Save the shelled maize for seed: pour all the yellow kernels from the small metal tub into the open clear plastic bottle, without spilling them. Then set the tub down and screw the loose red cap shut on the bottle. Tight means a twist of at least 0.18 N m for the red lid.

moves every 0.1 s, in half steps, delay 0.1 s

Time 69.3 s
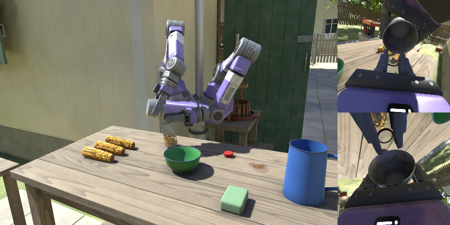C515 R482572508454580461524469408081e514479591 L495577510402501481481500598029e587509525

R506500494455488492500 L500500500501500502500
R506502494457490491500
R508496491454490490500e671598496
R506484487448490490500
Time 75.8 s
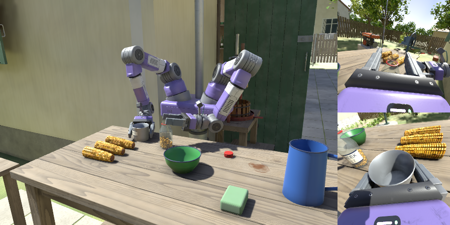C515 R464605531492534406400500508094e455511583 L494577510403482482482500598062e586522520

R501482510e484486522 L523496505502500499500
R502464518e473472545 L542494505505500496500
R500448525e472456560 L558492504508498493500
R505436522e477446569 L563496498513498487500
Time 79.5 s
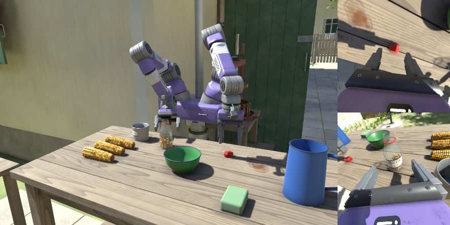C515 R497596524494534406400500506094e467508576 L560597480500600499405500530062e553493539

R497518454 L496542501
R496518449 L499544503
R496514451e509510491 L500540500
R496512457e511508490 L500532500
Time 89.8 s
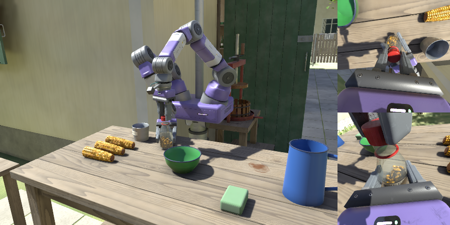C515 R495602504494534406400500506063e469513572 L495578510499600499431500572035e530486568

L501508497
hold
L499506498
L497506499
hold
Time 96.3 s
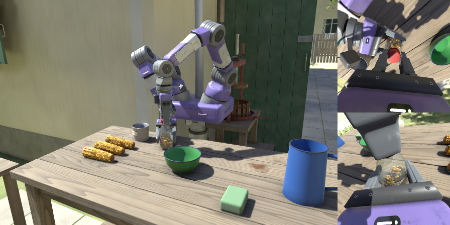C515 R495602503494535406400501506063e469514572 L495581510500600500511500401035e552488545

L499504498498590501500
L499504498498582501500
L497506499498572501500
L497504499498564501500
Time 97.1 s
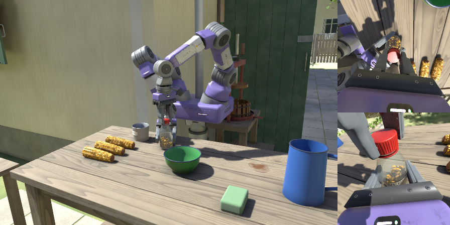C515 R495602504493535406400500508063e470514572 L495581509499600499420499440035e557491539

L499506503500524500500
hold
hold
hold
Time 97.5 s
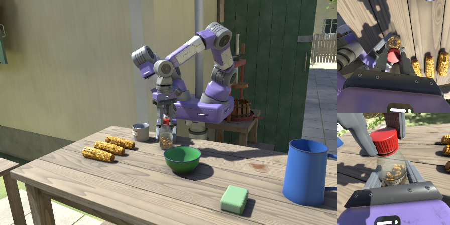C515 R495602504493535406400500507063e470514572 L495581509499600499415499447035e557491539

L501506502502508499500
L499506503502518499500
L499508504502528499500
L500508506502532499500
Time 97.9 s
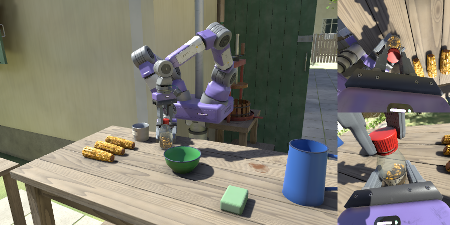C515 R495602504493534406400500507062e470514572 L495581509499600498410499456035e558492538

R503500495500496500506 L500508506502530499500
hold
R501502491500496500506 L500506506504510499500
hold
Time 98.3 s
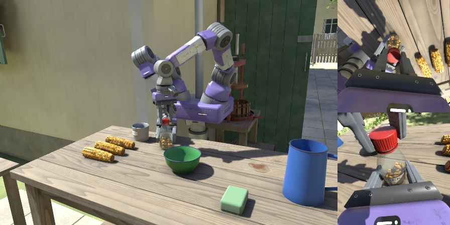C515 R495602505493534406400500508061e470514572 L495581509499600498406498467035e558492538

hold
R501502491502496499506
hold
hold
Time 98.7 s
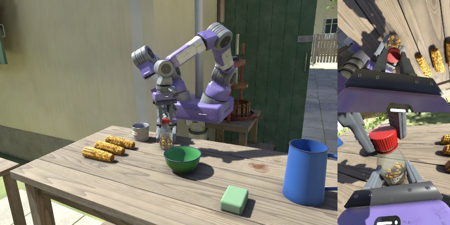C515 R495602505493535407400500508061e470513572 L495581509499600498406498467035e558492538

R499500498500500500500 L499500498500500500500
hold
hold
hold
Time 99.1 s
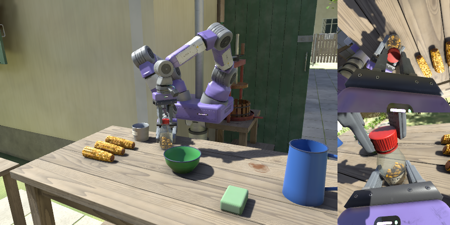C515 R495602504492535407400500508061e470513572 L495581508499600498406498467035e558492538

hold
R500500500500500500527 L500500500500500500531
hold
hold
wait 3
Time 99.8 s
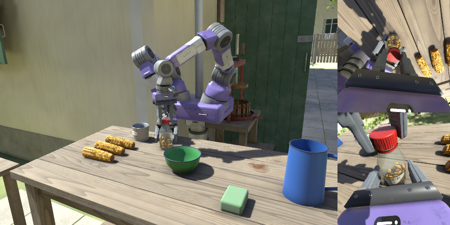C515 R495602504492535407400500508087e470513572 L495581508499600498406498467051e558492538

hold
hold
hold
hold
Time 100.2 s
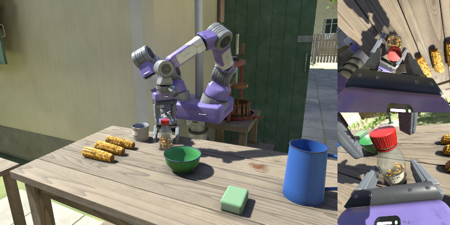C515 R495602504492535407400500508088e470513572 L495581508499600498406498467066e558492538

hold
hold
R502500506500498500500 L501502502500506500500
R504496518500496500500 L500502506496514501500
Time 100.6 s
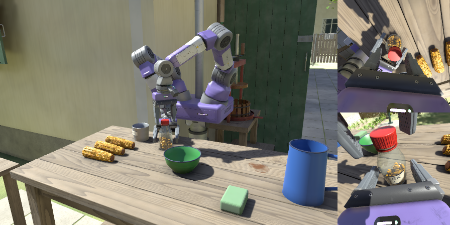C515 R495602504492535407400500508088e470513572 L495581508499600498406498467066e558492538

R503490535 L501502508492520503500
R504482556 L499500504487526504500
R506470568 L500498500483528506500
R504452570e494452527 L499496498483530506500
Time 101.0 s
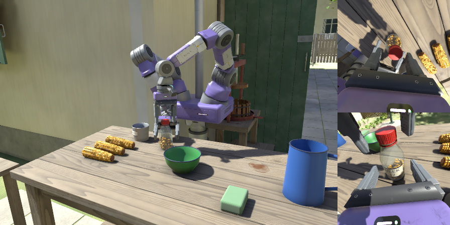C515 R496599514494535406400500506088e467509575 L495582510496600491401494484066e561489540

R504444564e498444532 L500498500483530506500
R504452549e497452530 L500498500483530506500
R503468533e499468523 L499498498483530506500
R501484515e499484511 L497498497483528506500
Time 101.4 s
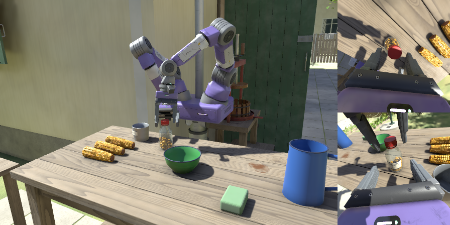C515 R497588526494535406400500506088e467500581 L495581509488597480401489508066e564486542

Re499494503 L499500498482528504500
L499500498482530504500
L497502499483530506500
L497500499483530506500
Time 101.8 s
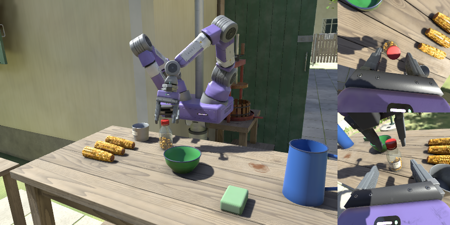C515 R497587527494535406400500506088e467499582 L495581509479593471406489531066e566483544

L500500500483530506500
L497500499483530506500
L497502499483528506500
L497504499483528506500
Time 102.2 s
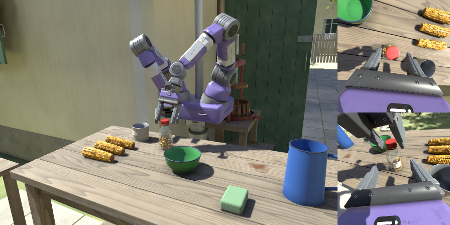C515 R497587527494535406400500506088e467499582 L494581509468588465416490553066e568481546

L498502501483530506500
L500502500483530506500
L499504498483530506500
L497504499483530506500
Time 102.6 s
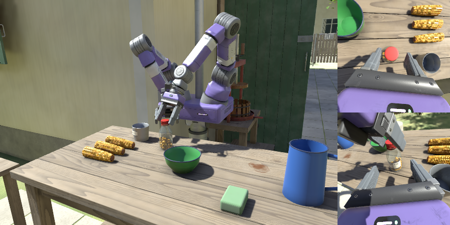C515 R497587527494535406400500506088e467499582 L494582509456582462430495571066e571481546

L496504501485528505500
L498504501487522504500
L498504501491514503500
hold
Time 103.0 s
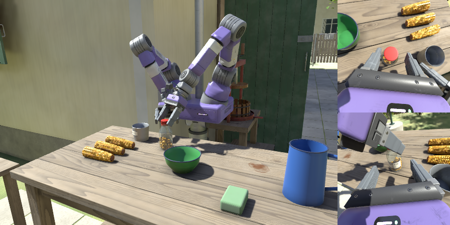C515 R497587527494535406400500506088e467499582 L494583509446576463444501583066e576485542

L499500498498502501500
hold
hold
L501498496500500500492
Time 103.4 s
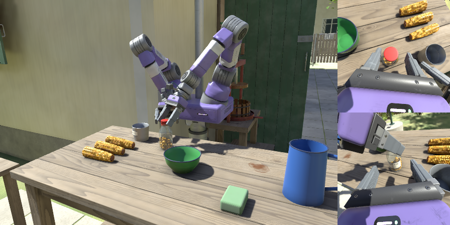C515 R497587527494535406400500506088e467499582 L493583509445575463446502584066e577485541

L499498490
L499498490
L499500492
L501500496500500500497
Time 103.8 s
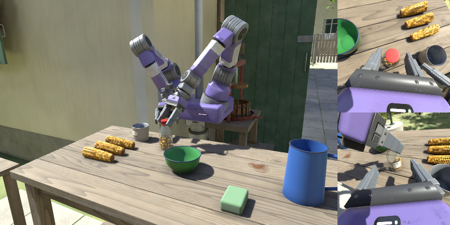C515 R497587527494535406400500506088e467499582 L493582507445575463446502584058e577485541

hold
hold
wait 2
L502500499500500500495
L501500497
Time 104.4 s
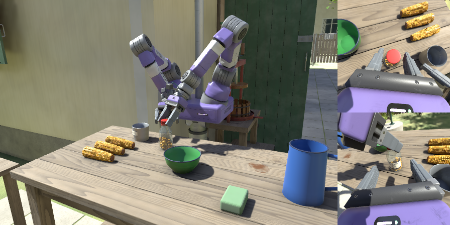C515 R497587527494535406400500506088e467499582 L493582507445575463446502584054e577485541

L501500497500500500495
L500500500
L500500500500500500495
hold
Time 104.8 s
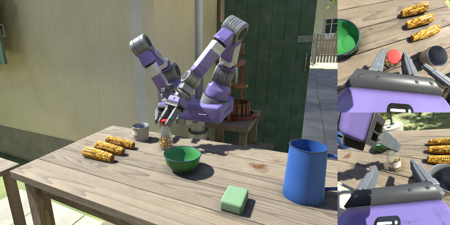C515 R497587527494535406400500506088e467499582 L494582506445575463446502584039e577485541

L500500500500500500495
hold
L500500500500500500495
hold
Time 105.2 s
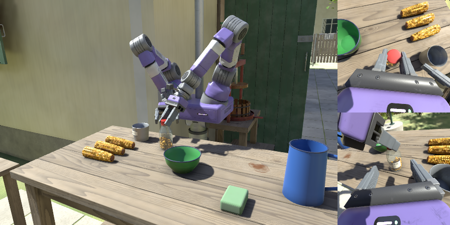C515 R497587527494535406400500506088e467499582 L494582506445575463446502584035e577485541

L500500500500500500495
hold
hold
L504484488500496500500
L511466475500492500500
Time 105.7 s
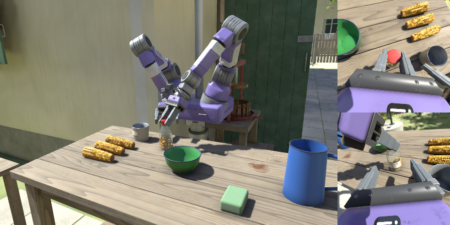C515 R497587527494535406400500506088e467499582 L494582506445575463446502584035e577484542

L517450463500488500500
L520444458500484500500
L516448461500486500500
L514458466500488500500
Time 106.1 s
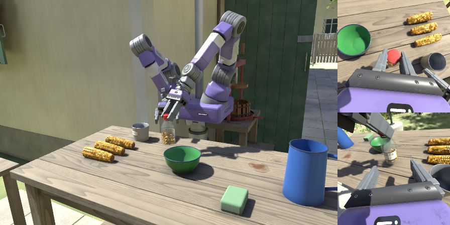C515 R497587527494535406400500506088e467499582 L497572498449575458438502578035e574476552

L512460466498488501500
L517460456498484501500
L529458442502480499500
L537462427502476499500
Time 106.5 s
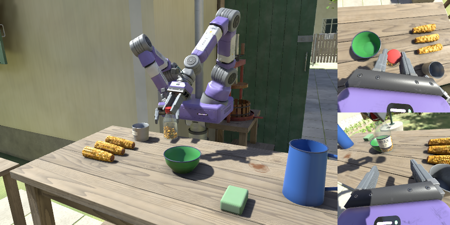C515 R497587527494535406400500506088e467499582 L501563489454575452430502571035e576474554

L538470418500472500500
L537482414500468500500
L541490408500468500500
L545498407498468501500
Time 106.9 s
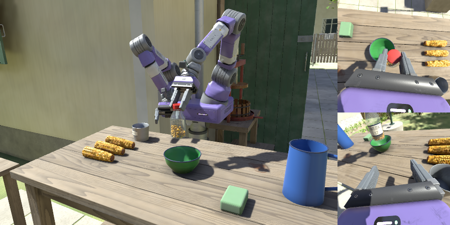C515 R497587527494535406400500506088e467499582 L508558474464575445418502557035e577477551

L543500408498468501500
L541498408500468500500
L543498408500466500500
L544500410497466499500
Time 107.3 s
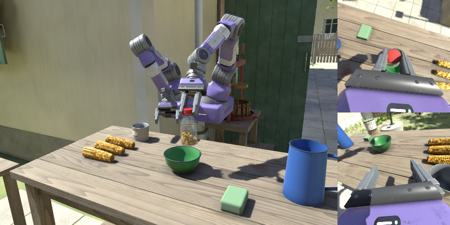C515 R497587527494535406400500506088e467499582 L519557451480576438405501532035e572485541

L542500410497468499500
L539506415498470501500
L537520422498472501500
L529536435498476501500
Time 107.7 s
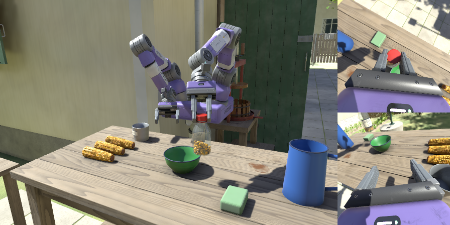C515 R497587527494535406400500506088e467499582 L528559432496575434400502509035e566498532

L521552455500484500500
L514562472500490500500
L509564482498494501500
L504560488498496501500
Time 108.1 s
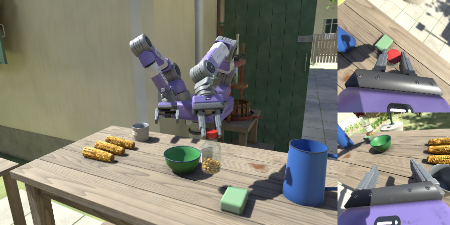C515 R497587527494535406400500506088e467499582 L532571423503575434400501497035e562509526

L503554491499496498500
L503540495
L501524497
L500510500
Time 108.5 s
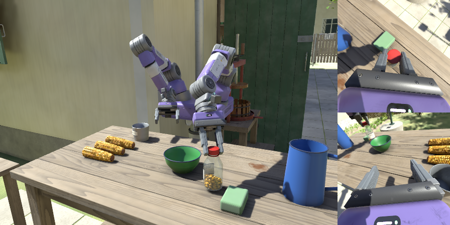C515 R497587527494535406400500506088e467499582 L533582421505575434400502495035e560515524

hold
hold
hold
L500500500500500500531
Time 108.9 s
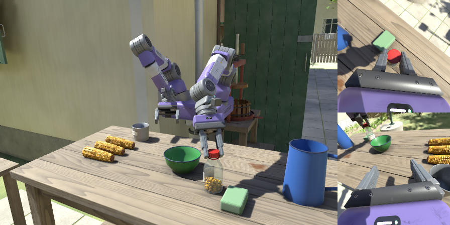C515 R497587527494535406400500506088e467499582 L533582421505575434400502495035e560515524

hold
hold
hold
hold
hold
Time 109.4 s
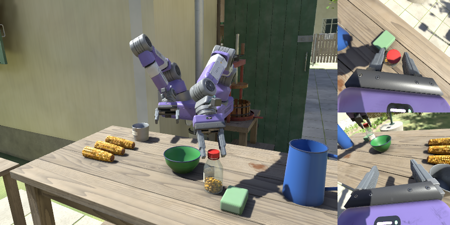C515 R497587527494535406400500506088e467499582 L533582421505575434400502495065e560515524

hold
hold
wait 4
L499496504
L500486513
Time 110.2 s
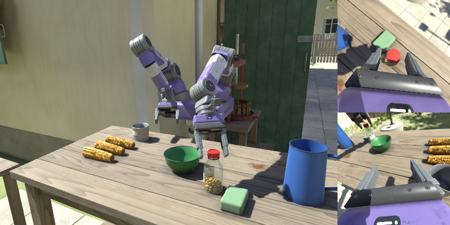C515 R497587527494535406400500506088e467499582 L533582421505575434400502495066e560515524

L500472525
L500458538
L499446547
L502438556
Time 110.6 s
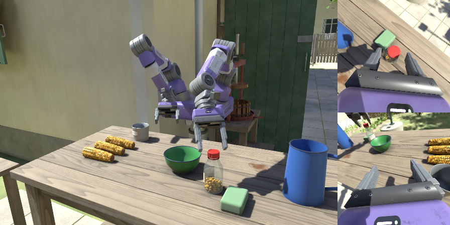C515 R497587527494535406400500506088e467499582 L533575427505575434400502495066e562502530

L504432564
L505430566
L506434561
L506448549
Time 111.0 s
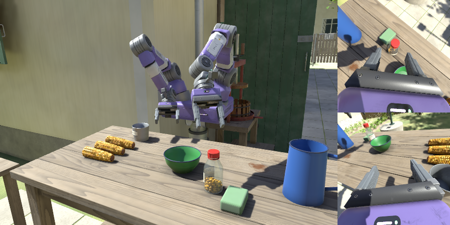C515 R497587527494535406400500506088e467499582 L533562439505575434400502495066e565490538

L504464532
L501484515
L499496504
hold
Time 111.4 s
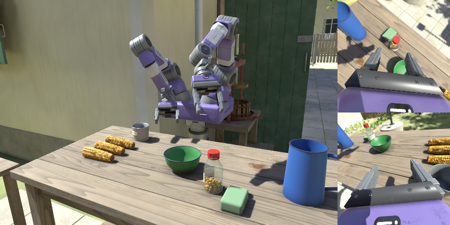C515 R497587527494535406400500506088e467499582 L534554447505575434400502495066e569482545

hold
hold
hold
hold
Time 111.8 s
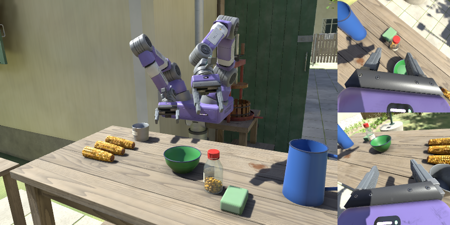C515 R497587527494535406400500506088e467499582 L534554447505575434400502495066e569482545

hold
hold
hold
hold
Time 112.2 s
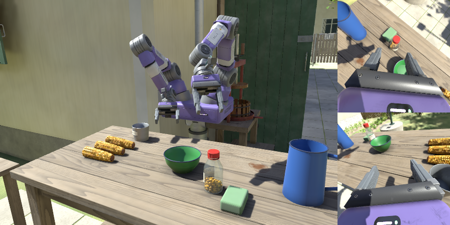C515 R497587527494535406400500506088e467499582 L534554447505575434400502495066e569482545

done
